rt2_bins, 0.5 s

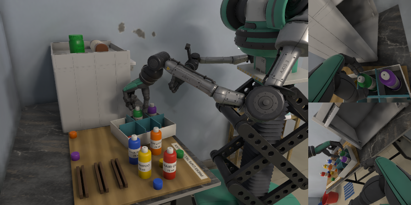R 305 -161 834, -4 98 -20, 93 -3 -37, 96, tips 15 -12 123, 21 106 124, 4 106 125, -13 107 122, -28 104 102. L 521 60 802, -1 -1 -100, -76 65 0, 41, tips 15 -19 124, 24 -75 126, 6 -75 125, -10 -41 64, -22 -40 57. Base. Camera 528 879 1146, -8 -93 -37, -100 8 1

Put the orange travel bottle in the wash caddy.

0 128 128 128 128 128 128 0 128 128 128 128 128 128 128 128 128 128 128 128 128 128 128 107 191 151 129 128 128 134 128 129 128 128 127 128 128 127 128 128 128 130 129 128 129 128 128 128
